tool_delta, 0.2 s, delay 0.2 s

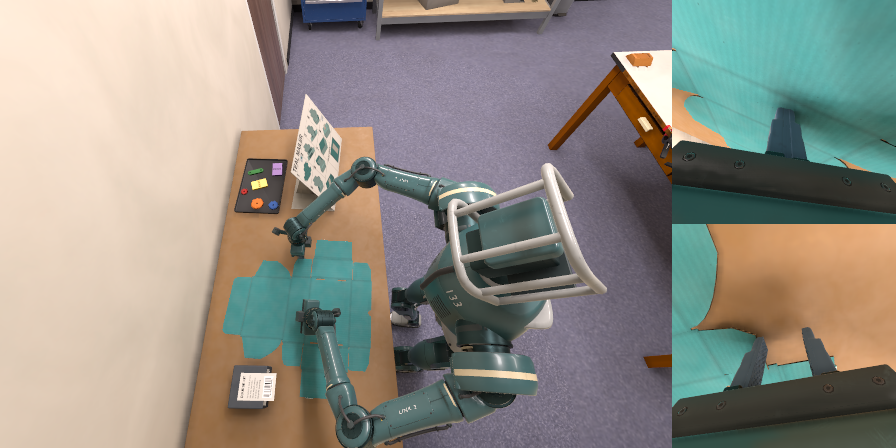R -168 1107 465, -1 100 3, 7 -3 100, 44. L -160 1117 219, -44 86 27, -7 26 -96, 0. Base. Camera 1135, -3 88 47, 100 3 0

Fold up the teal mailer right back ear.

R500480475510499500502 L505503510500501500500 B500500500
